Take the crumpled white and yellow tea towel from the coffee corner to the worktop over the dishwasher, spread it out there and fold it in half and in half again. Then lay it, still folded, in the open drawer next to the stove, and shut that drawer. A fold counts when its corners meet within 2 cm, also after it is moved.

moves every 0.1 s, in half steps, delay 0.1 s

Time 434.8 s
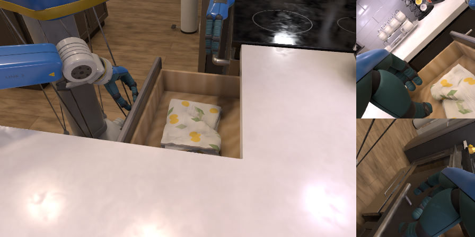C544 R468617389537593494517500598038t515520624i521595625m504551625e382549327 L525583406495596473516527595034t515478624i521429626m504429625e536492505

Rt500505500i500494500
Ri500493500
Rt500504500i500494500
Rt500504500i500494500
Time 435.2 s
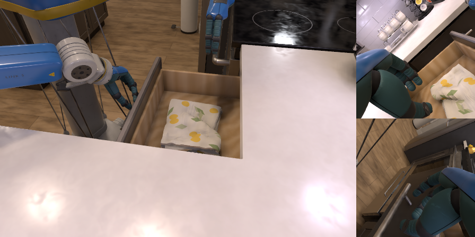C544 R468617389537593494517500598029t515526624i521589625m504551625e382549327 L525583406495596473516527595034t515478624i521429626m504429625e536492505

Rt500504500i500494500
Rt500504500i500494500
Rt500504500i500495500
Rt500504500i500495500
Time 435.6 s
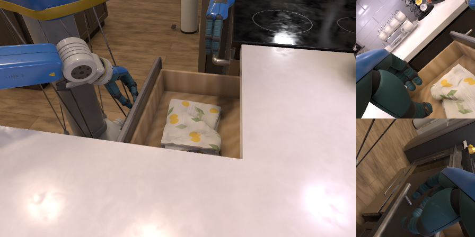C544 R468617389537593494517500598021t515530624i521581625m504551625e382549327 L525583406495596473516527595034t515478624i521429626m504429625e536492505

Rt500504500i500495500
Rt500504500i500495500
Rt500504500i500496500
Rt500504500i500496500
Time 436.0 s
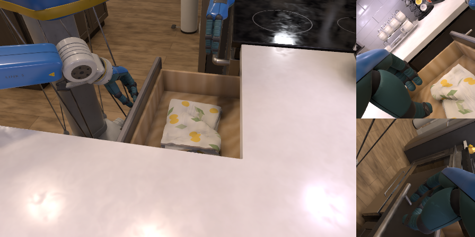C544 R468617389537593494517500598014t516534625i521575625m504551625e382549327 L525583406495596473516527595034t515478624i521429626m504429625e536492505

Rt499505500i500496500
Ri500496500
Rt500505500i500496500
Rt500504500i500496500
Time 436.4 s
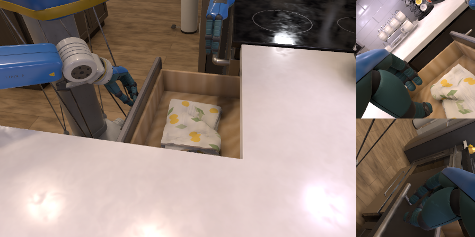C544 R468617389537593494517500598006t515539625i521570625m504551625e382549327 L525583406495596473516527595034t515478624i521429626m504429625e536492505

Ri500496500
R508498500i500496501
R518498499500500498500i500496501
R524496497i500495500
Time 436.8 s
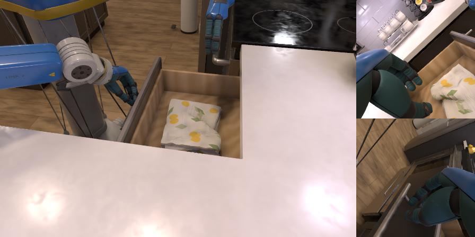C544 R469617389537593494517500598001t515542625i521566625m504551626e382549327 L525583406495596473516527595034t515478624i521429626m504429625e536492505

R526496497498500496500i500493500
R532496493498500494500i500493499
R534498493498500494500i500494500
R538498493498500492500i500494500
